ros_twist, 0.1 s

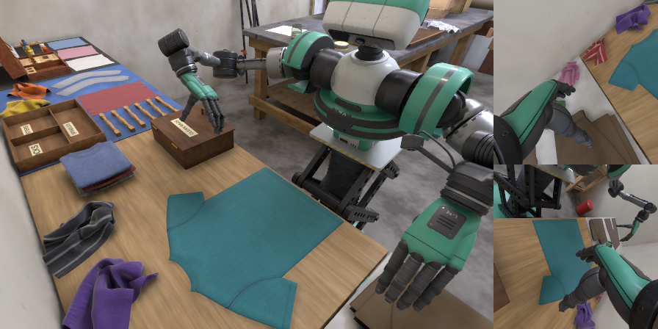R 468 -243 230, 34 8 -94, -48 87 -10, 96, tips 15 -12 123, 21 106 124, 4 106 125, -13 107 122, -28 104 102. L 468 351 219, 0 0 -100, -100 0 0, 96, tips 15 12 123, 21 -106 124, 4 -106 125, -13 -107 122, -28 -104 102. Base. Camera 827 369 641, -51 -59 -63, -75 66 0

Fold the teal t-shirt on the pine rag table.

right_twist: {linear: {x: 0.152, y: 0.005, z: -0.106}, angular: {x: 0.09, y: 0.47, z: -0.95}}
right_gripper: {position: 0.096}
right_thumb: {thumb_x: 0.000, thumb_y: 0.000, thumb_z: 0.000}
right_index: {index_x: 0.000, index_y: 0.000, index_z: 0.000}
right_middle: {middle_x: 0.000, middle_y: 0.000, middle_z: 0.000}
right_ring: {ring_x: 0.000, ring_y: 0.000, ring_z: 0.000}
right_little: {little_x: 0.000, little_y: 0.000, little_z: 0.000}
left_twist: {linear: {x: 0.000, y: 0.000, z: 0.000}, angular: {x: 0.00, y: 0.00, z: 0.00}}
left_gripper: {position: 0.096}
left_thumb: {thumb_x: 0.000, thumb_y: 0.000, thumb_z: 0.000}
left_index: {index_x: 0.000, index_y: 0.000, index_z: 0.000}
left_middle: {middle_x: 0.000, middle_y: 0.000, middle_z: 0.000}
left_ring: {ring_x: 0.000, ring_y: 0.000, ring_z: 0.000}
left_little: {little_x: 0.000, little_y: 0.000, little_z: 0.000}
cmd_vel: {linear: {x: 0.000, y: 0.000}, angular: {z: 0.00}}
